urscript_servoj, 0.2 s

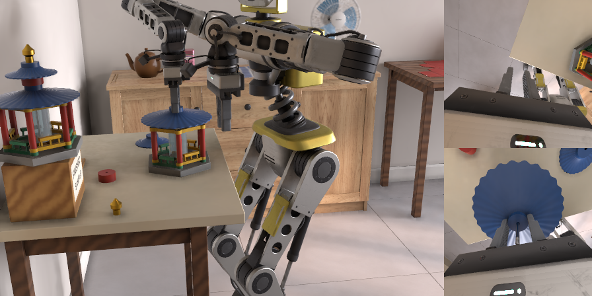R joints 114 20 -104 120 -72 75 -60, 309 -27 976, 0 0 -100, -43 -90 0, 39. L joints 110 79 -94 127 103 -100 39, 320 310 1013, 0 0 -100, -17 -98 0, 22. Torso joints 388. Base. Camera 825 1357 1358, -41 -85 -33, -90 44 -2
servoj([1.9900, 0.3566, -1.8103, 2.0975, -1.2643, 1.3054, -1.0493]) # right
rq_move(166) # right
servoj([1.9269, 1.3817, -1.6455, 2.2249, 1.7914, -1.7502, 0.6844]) # left
rq_move(204) # left
set_torso([0.388])
set_base([0.000, 0.000, 0.0000])

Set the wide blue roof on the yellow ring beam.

servoj([1.9728, 0.3532, -1.8289, 2.1002, -1.2905, 1.2913, -1.0422]) # right
rq_move(188) # right
servoj([1.9247, 1.3810, -1.6473, 2.2248, 1.7887, -1.7474, 0.6844]) # left
set_torso([0.390])
